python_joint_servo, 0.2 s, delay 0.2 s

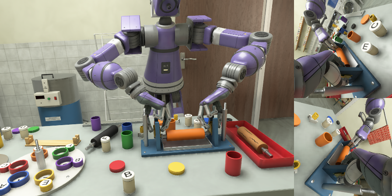R joints 73 47 -64 100 76 -46 -57, 528 -109 881, 44 -1 -90, 0 100 -1, 26, tips 15 26 124, 24 67 125, 6 67 125, -10 44 55. L joints 98 49 -99 100 85 -28 -52, 528 101 879, 44 0 -90, 1 100 0, 27, tips 15 -26 124, 24 -68 125, 6 -68 125, -10 -43 56. Torso joints 455. Base. Camera 1190 -167 1190, -96 4 -28, 6 100 -5
right.servo_j([1.273, 0.827, -1.124, 1.748, 1.319, -0.812, -0.993])
right.gripper.move(0.026)
right.move_thumb(0.015, 0.026, 0.124)
right.move_index(0.024, 0.067, 0.125)
right.move_middle(0.006, 0.067, 0.125)
right.move_ring(-0.010, 0.044, 0.055)
left.servo_j([1.704, 0.855, -1.721, 1.745, 1.486, -0.497, -0.902])
left.gripper.move(0.027)
left.move_thumb(0.015, -0.026, 0.124)
left.move_index(0.024, -0.068, 0.125)
left.move_middle(0.006, -0.068, 0.125)
left.move_ring(-0.010, -0.043, 0.056)
torso.move(0.455)
base.move(0.000, 0.000, 0.000)

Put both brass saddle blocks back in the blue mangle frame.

right.servo_j([1.281, 0.832, -1.119, 1.759, 1.321, -0.823, -0.983])
right.gripper.move(0.028)
right.move_thumb(0.015, 0.024, 0.124)
right.move_ring(-0.010, 0.043, 0.056)
left.servo_j([1.714, 0.861, -1.716, 1.756, 1.486, -0.508, -0.894])
left.gripper.move(0.028)
left.move_ring(-0.010, -0.041, 0.061)
